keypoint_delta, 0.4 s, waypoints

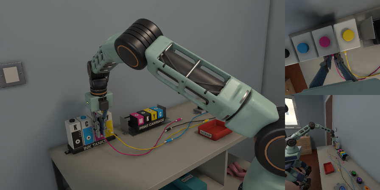R -203 429 875, -10 99 13, 81 0 58, 10. Base. Camera 496, -2 30 95, 100 6 0

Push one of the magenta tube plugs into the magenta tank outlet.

R495499505506498511489498500 B500500500
